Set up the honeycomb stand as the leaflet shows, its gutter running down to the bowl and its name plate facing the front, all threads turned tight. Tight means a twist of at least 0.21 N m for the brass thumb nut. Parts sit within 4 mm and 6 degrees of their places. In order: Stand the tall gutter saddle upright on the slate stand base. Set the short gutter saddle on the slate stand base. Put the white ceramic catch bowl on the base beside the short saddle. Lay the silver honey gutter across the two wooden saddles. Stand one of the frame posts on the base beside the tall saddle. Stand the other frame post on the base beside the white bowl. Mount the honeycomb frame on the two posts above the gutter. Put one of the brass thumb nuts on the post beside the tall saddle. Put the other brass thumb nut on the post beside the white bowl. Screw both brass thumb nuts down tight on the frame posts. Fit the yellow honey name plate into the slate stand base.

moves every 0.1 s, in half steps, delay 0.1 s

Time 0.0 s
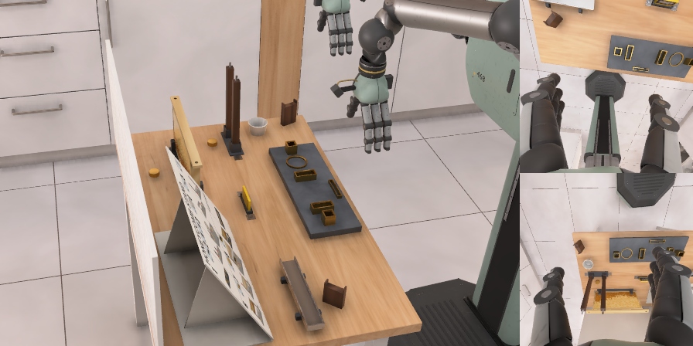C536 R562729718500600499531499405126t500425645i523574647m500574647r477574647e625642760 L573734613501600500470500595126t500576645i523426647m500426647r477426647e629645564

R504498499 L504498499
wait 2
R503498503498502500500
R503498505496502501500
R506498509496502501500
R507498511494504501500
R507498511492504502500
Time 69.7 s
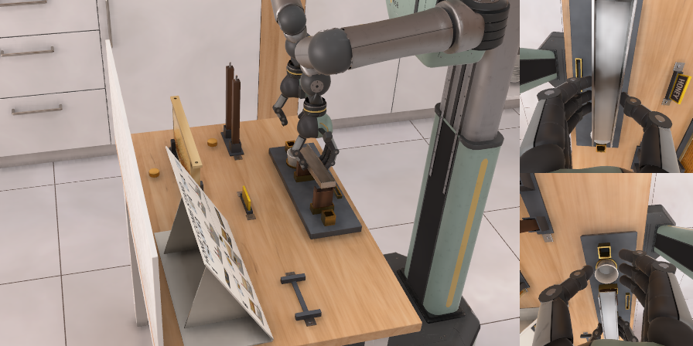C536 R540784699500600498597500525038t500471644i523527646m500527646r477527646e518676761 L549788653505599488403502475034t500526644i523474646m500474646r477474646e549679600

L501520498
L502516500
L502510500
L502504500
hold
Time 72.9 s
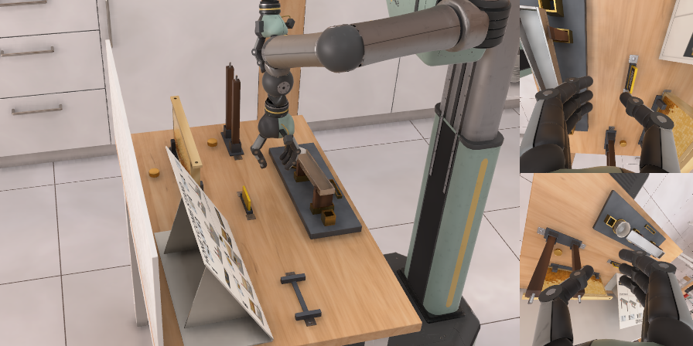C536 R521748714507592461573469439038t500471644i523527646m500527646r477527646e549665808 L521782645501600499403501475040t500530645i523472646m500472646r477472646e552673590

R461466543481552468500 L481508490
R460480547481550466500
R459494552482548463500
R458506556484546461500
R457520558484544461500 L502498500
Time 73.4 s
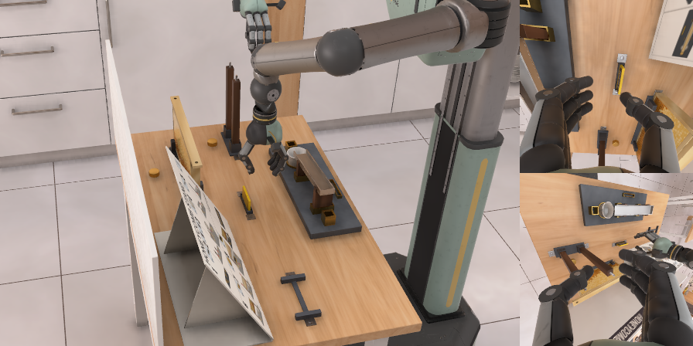C536 R509740727511580441522440423038t500471644i523527646m500527646r477527646e561668816 L515784643500600501403501475040t500530645i523472646m500472646r477472646e552674590

R454532563483544457500
R453538566484544454500
R455540565484542453500
R457542558485540448500
R460544547484538446500
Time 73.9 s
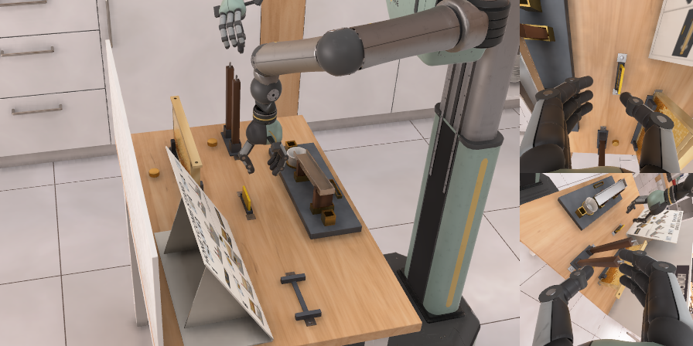C536 R496749744514564424463433436038t500471644i523527646m500527646r477527646e558672814 L515784643500600501403500475040t500530645i523472646m500472646r477472646e552674590

R469544531486536446500
R479546514486532446500e453540460
R490546492487528450500e462552464
R498546476488524452500e471560466
R508552457487522448500e476570461
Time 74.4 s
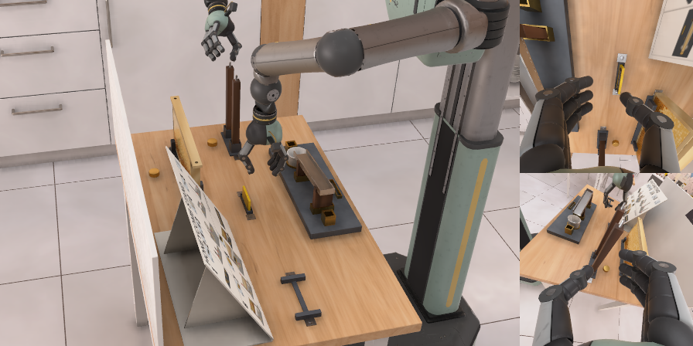C536 R488760751517546413420456461038t500471644i523527646m500527646r477527646e546682804 L515784643500600501403500475040t500530645i523472646m500472646r477472646e552674589

R512552443487520448500
R512542450491516457500
R510530465495510470500
R506512484497506486500
R505502495
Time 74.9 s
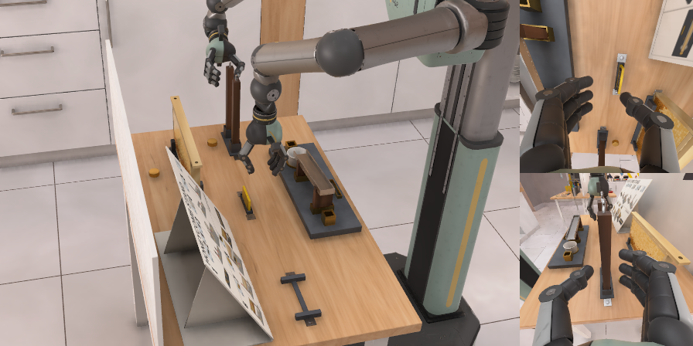C536 R489774738518528406402496480038t500471644i523527646m500527646r477527646e542698795 L515784643500600501403500475040t500530645i523472646m500472646r477472646e552674589

hold
hold
R503498497500500500500
hold
R504498493
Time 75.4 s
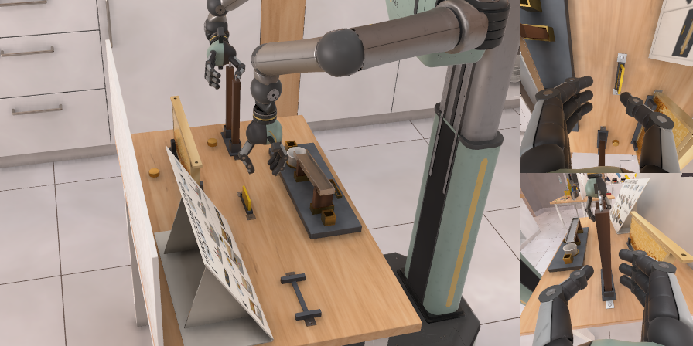C536 R490774738518527405402498481038t500471644i523527646m500527646r477527646e542699795 L515784643500600501403500475040t500530645i523472646m500472646r477472646e552674589

R505498486
R507500478502498500500
R509502471
R510502465500498500500
R511506462
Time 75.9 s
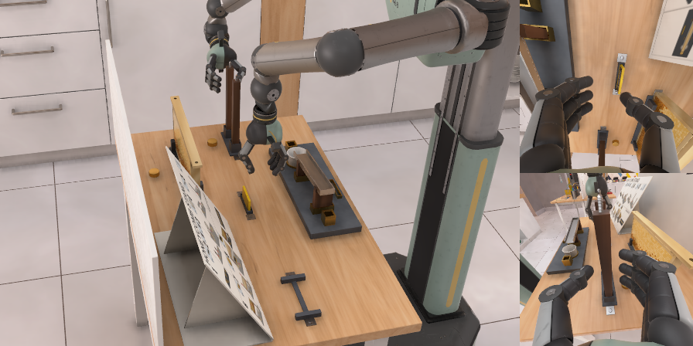C536 R490775734519527406402499480038t500471644i523527646m500527646r477527646e542700794 L515784643500600501403500475040t500530645i523472646m500472646r477472646e552674589

R510506465
R508504473
R506502484
hold
hold
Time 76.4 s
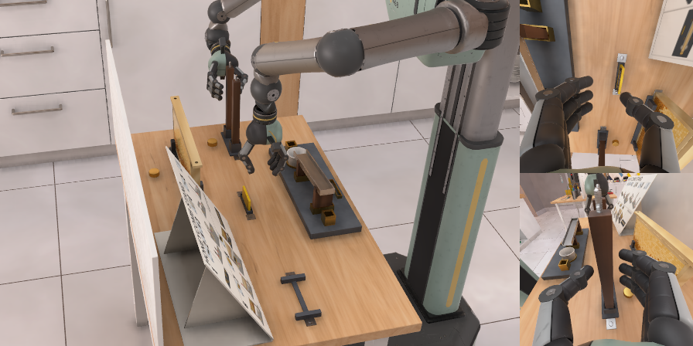C536 R492777726519527406402499480038t500471644i523527646m500527646r477527646e543703794 L515784643500600501403500475040t500530645i523472646m500472646r477472646e552674589

Rt500501500i500499500m500499500r500499500
Rt500504500i500495500m500495500r500495500
Rt500508500i500492500m500492500r500492500
Rt500510500i500489500m500490500r500489500
Rt500511500i500489500m500489500r500489500
Rt500502500i500499500m500499500r500499500
Rt500510496i500495498m500495498r500495498
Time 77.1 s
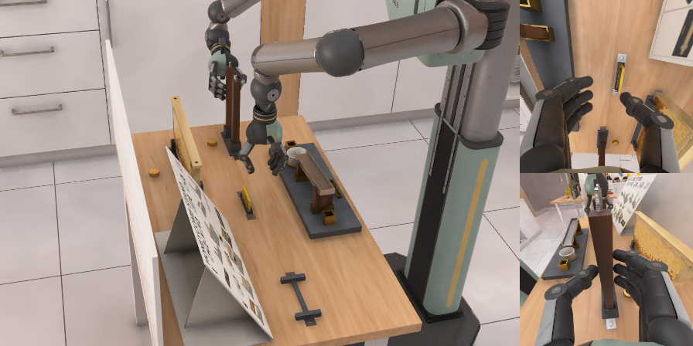C536 R492777726519527406402499480019t500480645i523516647m500517647r477517647e543703794 L515784643500600501403500475040t500530645i523472646m500472646r477472646e552674589

Rt500519491i500491496m500491496r500491496
Rt500524488i500487495m500487495r500487495
Rt500522489
Rt500521490i500487495m500487495r500487495
hold
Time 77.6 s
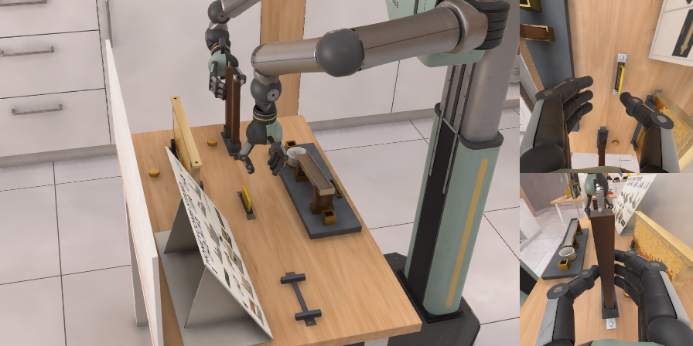C536 R492777726519527406402499480014t500484643i523516646m500516646r477516646e543703794 L515784643500600501403500475040t500530645i523472646m500472646r477472646e552674589

hold
hold
R503496497
R505496495
R505496495
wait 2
R504484499 L484498469
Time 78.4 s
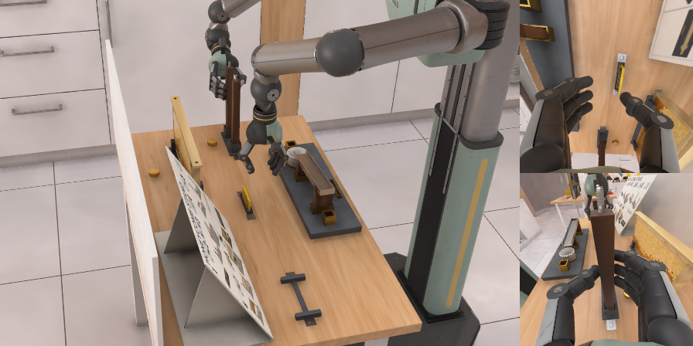C536 R492776726519527406402499480014t500484643i523515646m500516646r477516646e544703794 L515784643500600501403500475040t500530645i523472646m500472646r477472646e552674589

R504468499 L466498440e505490486
R505452497 L461500429
R505440497 L466500432
R504430499 L481498459
R504420499 L495496487
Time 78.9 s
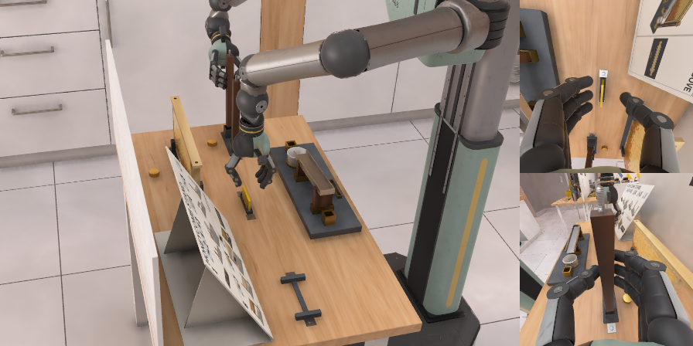C536 R492767726519527406402498480014t500484643i523515646m500516646r477516646e547700799 L507784629500600501403501475040t500530645i523472646m500472646r477472646e554673585

R504410499
R504402499
R504400499
R503398497e514462521
R503398497
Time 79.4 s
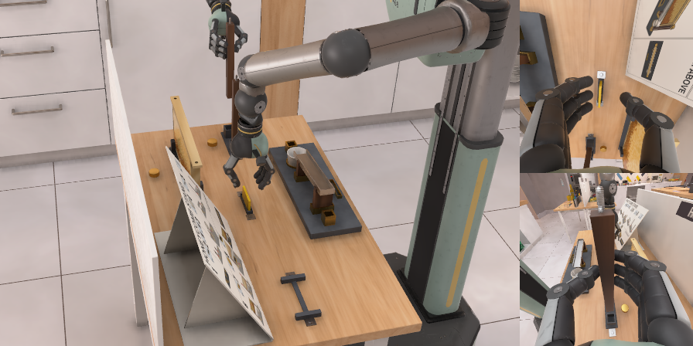C536 R492740726519528406402498480014t500484643i523515646m500516646r477516646e553691808 L506784628500600501403500475040t500530645i523472646m500472646r477472646e554673585

R505398497
R509406494
R511414487
R518426475
R524438465
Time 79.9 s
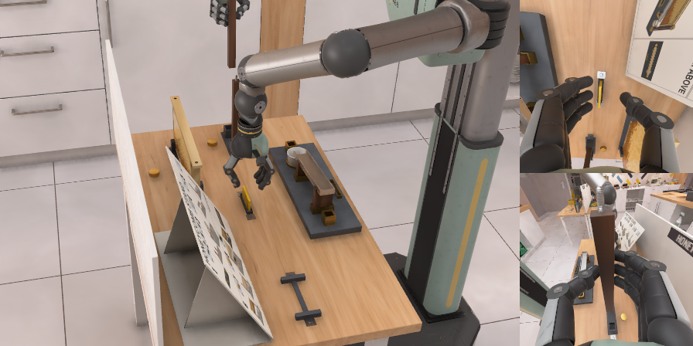C536 R493715724519528406402498480014t500484643i523515646m500516646r477516646e558683813 L506784628500600501403500475040t500530645i523472646m500472646r477472646e554673585

R531452453
R539464443
R545478433
R551488425
R554496418
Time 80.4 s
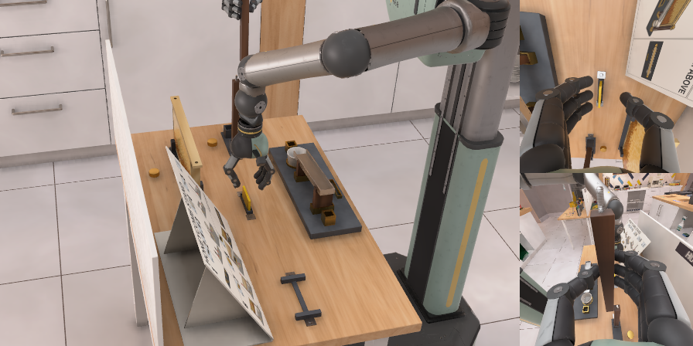C536 R502705711519527406402498480014t500484643i523515646m500516646r477516646e562681816 L506784628500600501403500475040t500530645i523472646m500472646r477472646e554673585

R555498416e492512494
R555498416e481518488
R555498416e477526483
R555498416e469530477
R552496421
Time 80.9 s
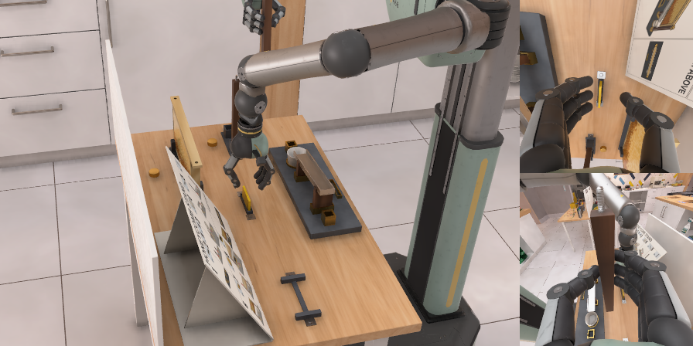C536 R518704687519527406402499480014t500484643i523515646m500516646r477516646e560685814 L506784628500600501403500475040t500530645i523472646m500472646r477472646e554673585

R533498452
hold
hold
R502498501500498500500
hold
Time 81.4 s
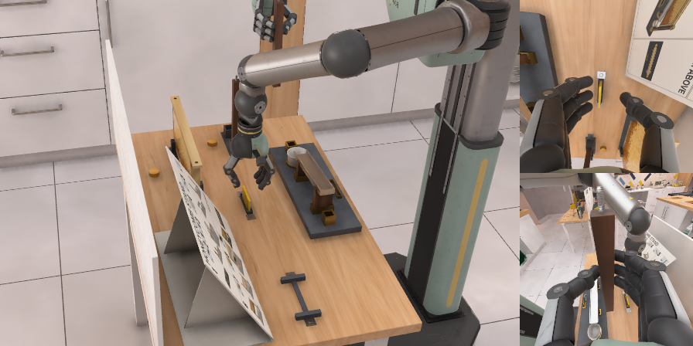C536 R523704679519527405402499480014t500484643i523515646m500516646r477516646e556689811 L506784628500600501403500475040t500530645i523472646m500472646r477472646e554673585

hold
hold
R504498499
R515498480
R538498445
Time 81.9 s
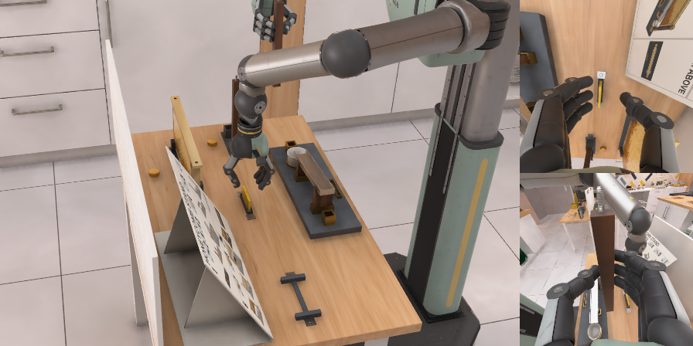C536 R524704678519527406402499480014t500484643i523515646m500516646r477516646e556689810 L506784628500600501403500475040t500530645i523472646m500472646r477472646e554673585

R552498421
R555498414
R555498414
R555498416
R556496418t500520491i500486495m500486495e450536426
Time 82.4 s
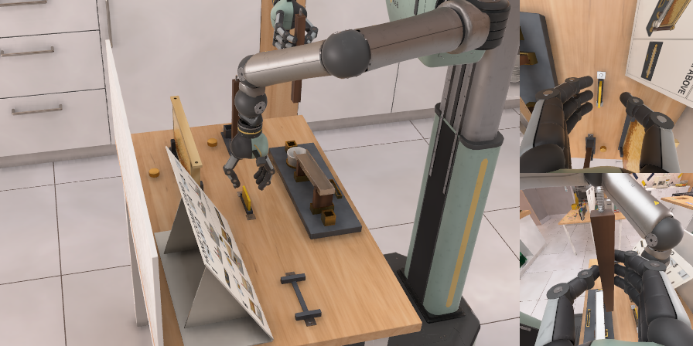C536 R536704659520526406402499479014t500484643i523515646m500516646r477516646e546700798 L506784627500600501403500475040t500530645i523472646m500472646r477472646e554673585

R556496418e453534421
R555498416e455532412
R554502418
R551508423
R545516433
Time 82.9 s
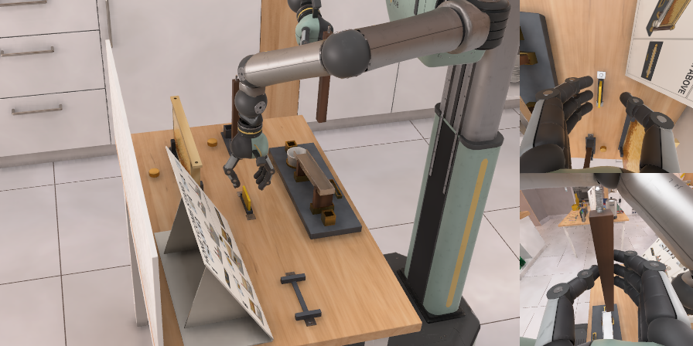C536 R551704634520526406402499479014t500483643i523515646m500515646r477515646e534710776 L506784627500600501403500475040t500530645i523472646m500472646r477472646e554673585

R538530445
R530544457
R523558469
R515570480
R510582489e534540506
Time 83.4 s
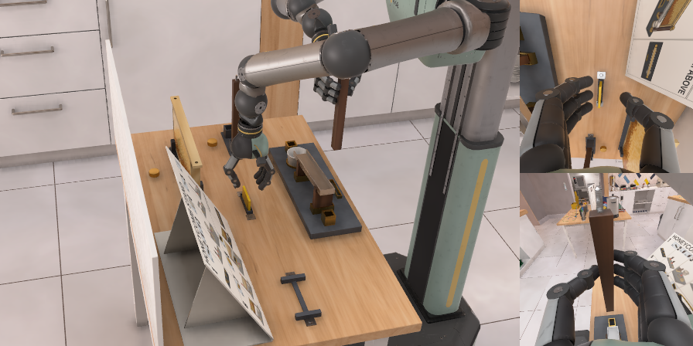C536 R559716621519526405402499480014t500483643i523515646m500515646r477515646e534721761 L506784627500600501403500475040t500530645i523472646m500472646r477472646e554673585

R505588497e535534516
R502598501
R502596501
R502598501
R500596500
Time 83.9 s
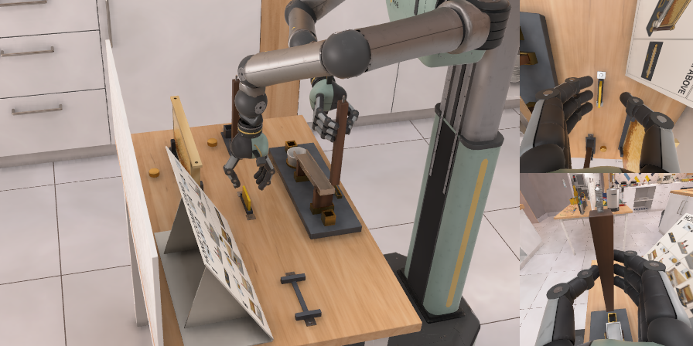C536 R560742620519526405402499480014t500483643i523515646m500515646r477515646e545731764 L506784627500600501403500475040t500530645i523472646m500472646r477472646e554673585

R502584500
R502562501e514512499
R502536501
R502514501
hold
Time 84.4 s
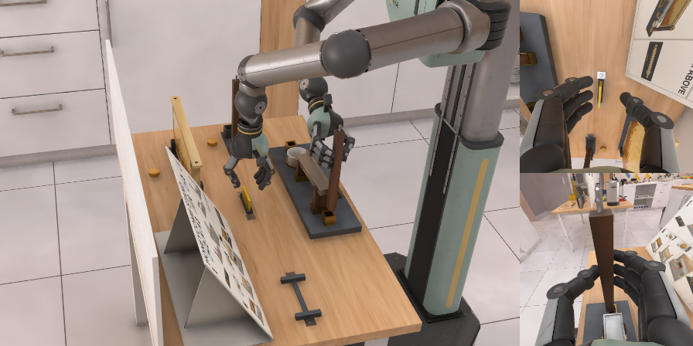C536 R559759620519526405402499480014t500483643i523515646m500515646r477515646e551737765 L506784627500600501403500475040t500530645i523472646m500472646r477472646e554673585

R502498500
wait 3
R500498502 L502500501
hold
L502498501
hold
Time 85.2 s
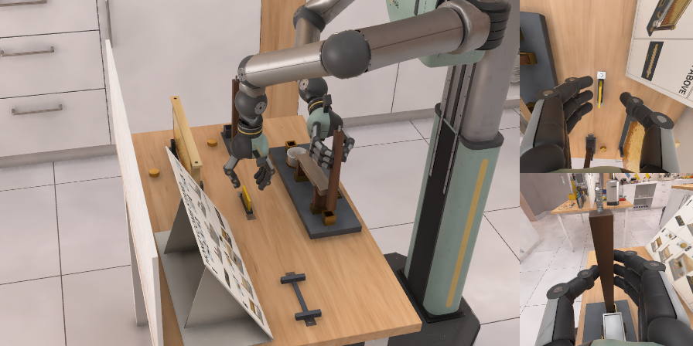C536 R559759620519526405402499480014t500483643i523515646m500515646r477515646e552737765 L506784628500600501403500475040t500530645i523472646m500472646r477472646e554673585

hold
R500504502
R497508503
R497510503
R496510501
hold
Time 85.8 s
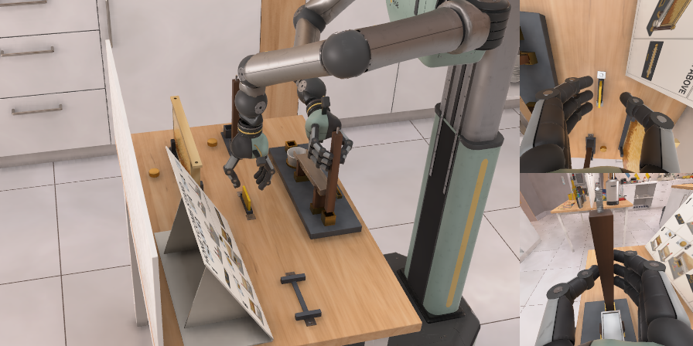C536 R558761620519526405402499480014t500483643i523515646m500515646r477515646e552737765 L506784628500600501403500475040t500530645i523472646m500472646r477472646e554673585

hold
hold
R506498500502502500500
R509498502502504500500
R506500500500504502500
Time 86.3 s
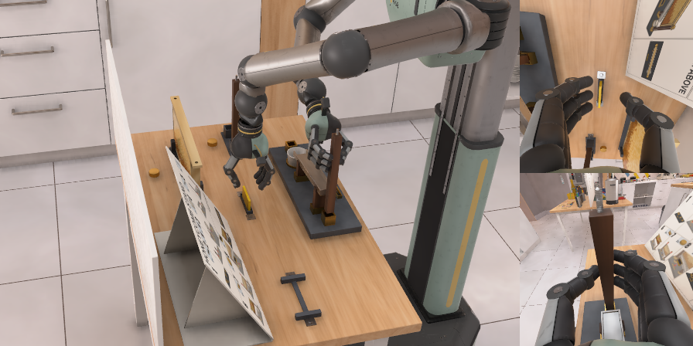C536 R558762620518527405402500481014t500483643i523515646m500515646r477515646e552737765 L506784628500600501403500475040t500530645i523472646m500472646r477472646e554673585

R502500501
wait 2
R502498500
R501500498
R500506498500500498500
R500512500
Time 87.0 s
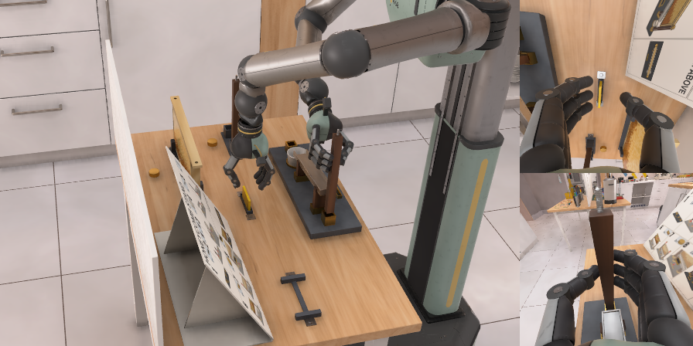C536 R559762620517527405402499483014t500483643i523515646m500515646r477515646e553738765 L506784628500600501403500475040t500530645i523472646m500472646r477472646e554673585

R502518500
R502522500
R502526501
R502526501
R502520501
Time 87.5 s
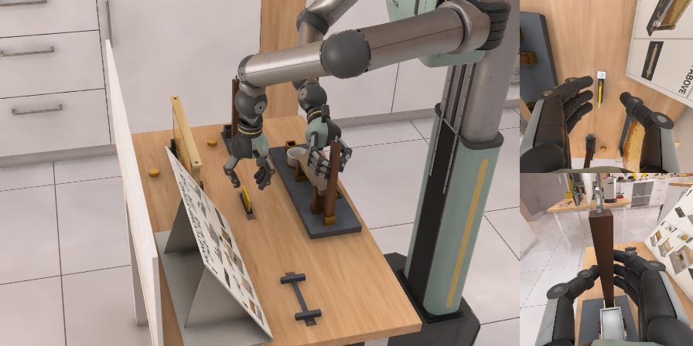C536 R558768620517527405402500482014t500483643i523515646m500515646r477515646e555739764 L506784628500600501403500475040t500530645i523472646m500472646r477472646e554673585

R502512501
R502506500
hold
R502500501
hold
Rt500515494i500490496m500490496r500490497
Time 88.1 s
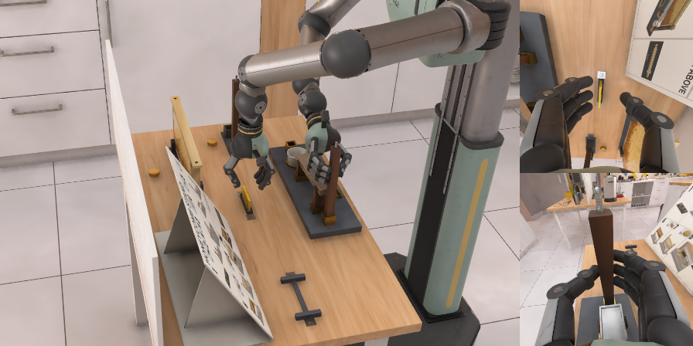C536 R558771620517527405402500483014t500483643i523515646m500515646r477515646e555740764 L506784628500600501403500475040t500530645i523472646m500472646r477472646e554673585

Rt500505498i500497499m500496499r500497499
Rt500499500i500501500m500501500r500501500
hold
Ri500501500m500501500r500501500
Rt500499500i500501500m500501500r500501500
Rt500497500i500503500m500503500r500503500
Rt500493500i500508500m500508500r500507500
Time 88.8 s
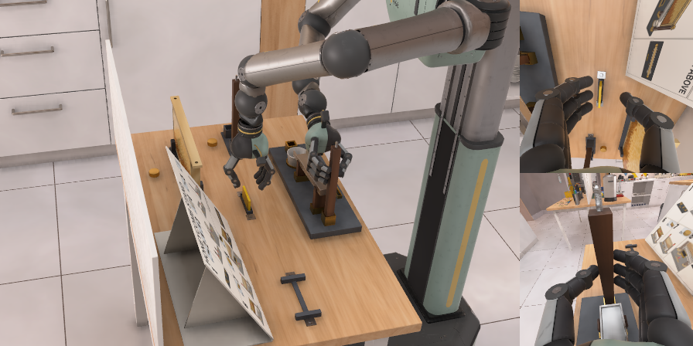C536 R558771620517527405402500483019t500481644i523517646m500517646r477518646e555740764 L506784628500600501403500475040t500530645i523472646m500472646r477472646e554673585

Rt500492500m500507500
Rt500495501
hold
hold
Rr500501500
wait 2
R498494517
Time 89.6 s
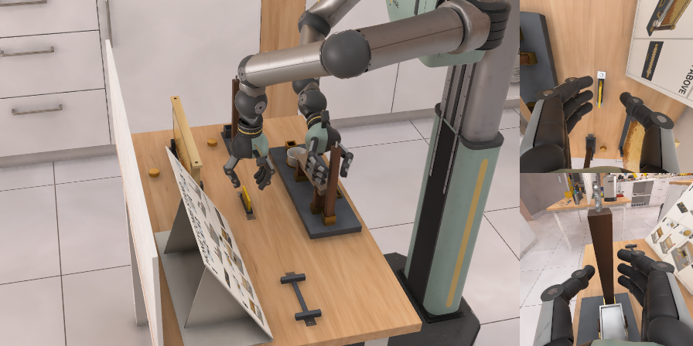C536 R558771620517527405402500483034t500473645i523525646m500525646r477525646e555740764 L506784628500600501403500475040t500530645i523472646m500472646r477472646e554673585

R496488534t500498500i500502500m500502500r500502500
R493482553e494474549
R491474568
R489462579498500500500m500501500
R489452585
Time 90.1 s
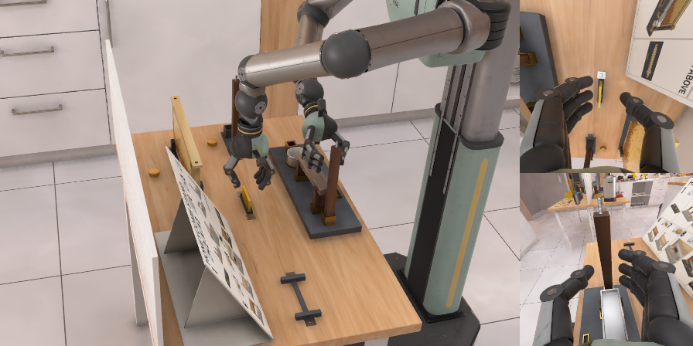C536 R557768629517527405402500483036t500472645i523526646m500526646r477526646e555735774 L506784628500600501403500475040t500530645i523472646m500472646r477472646e554673585

R488446590496500499500
R487444588
R483448589496498499500
R481454589e514424571
R475464587496500499500e516424564
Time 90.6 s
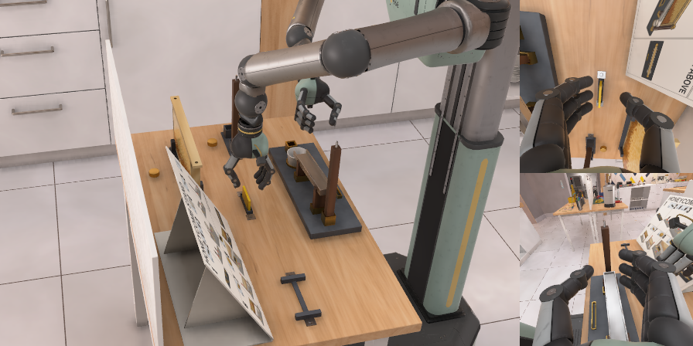C536 R552754656517524404402499483037t500472645i523527646m500527646r477527646e559719797 L506784628500600501403500475040t500530645i523472646m500472646r477472646e554673585

R467472589496500499500
R462486588496498499500
R454494588
R449504585496500501500
R444512587496500499500
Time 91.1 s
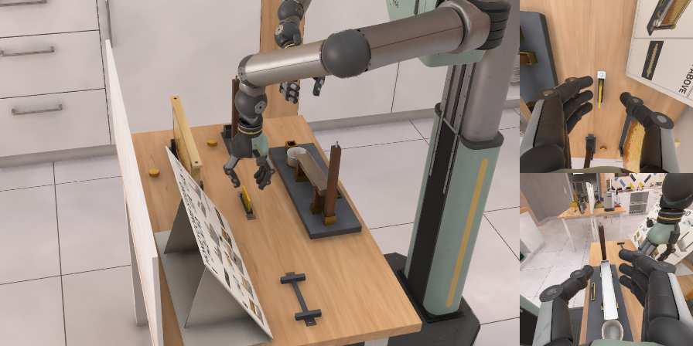C536 R542748680518522404402499482037t500472645i523527646m500527646r477527646e565699812 L506784628500600501403500475040t500530645i523472646m500472646r477472646e554673585

R443514585496500499500
R443514585
R443514585498498499500
R443514585496498499500
R441514585
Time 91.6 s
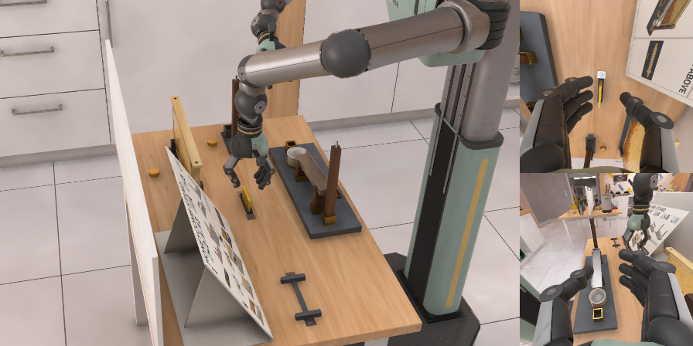C536 R525752705518518403402499481037t500472645i523527646m500527646r477527646e567692816 L506784628500600501403500475040t500530645i523472646m500472646r477472646e554673585

R442514587498500500500
R443514585496500499500
R443516585
R444516587498500499500
R444514582498500499500
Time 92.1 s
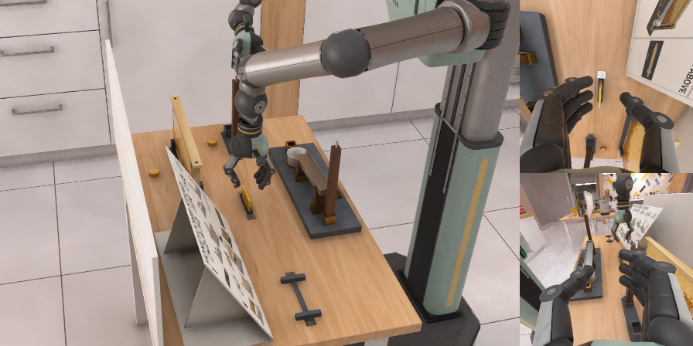C536 R510756727518515403402499481037t500472645i523527646m500527646r477527646e562694813 L506784628500600501403500475040t500530645i523472646m500472646r477472646e554673585

R446514573496500501500e430494458
R450514564
R460516545498498500500
R471520518
R484526487498498500500
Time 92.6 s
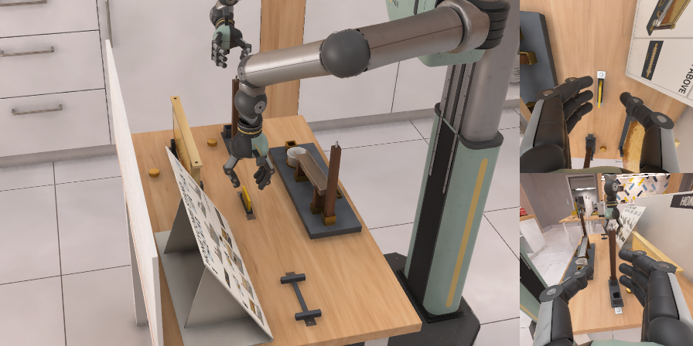C536 R493762748519512402402499481037t500472645i523527646m500527646r477527646e547694802 L506784628500600501403500475040t500530645i523472646m500472646r477472646e554673585

R495530462498500499500
R506532434498500499500
R516534416498500500500
R519536404498500500500
R519534404498500500500
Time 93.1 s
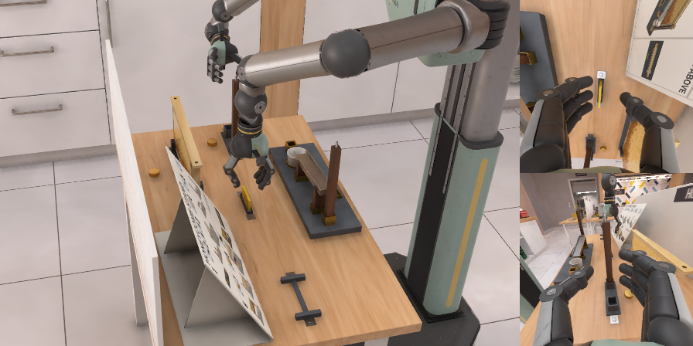C536 R492770736520509402402499480037t500472645i523527646m500527646r477527646e543702794 L506784628500600501403500475040t500530645i523472646m500472646r477472646e554673585

R516526424498500499500
R513518447
R508508473500502500500
hold
hold
